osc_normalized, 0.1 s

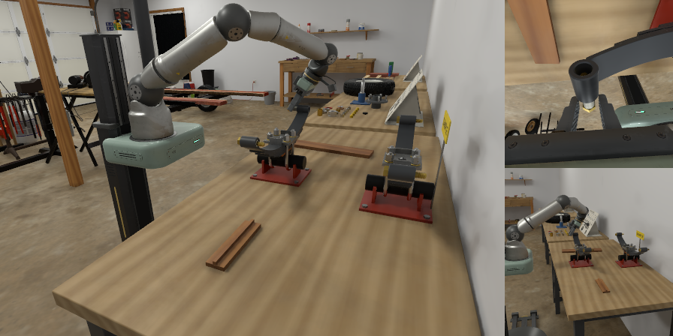R 460 316 988, -54 1 -84, -2 -100 0, 29. Base. Camera 830 -833 1216, -40 84 -37, 91 42 -3

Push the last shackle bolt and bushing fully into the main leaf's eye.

[-0.007, -0.002, -0.002, 0.003, -0.005, -0.001, 0.47, 0.000, 0.000, 0.000]
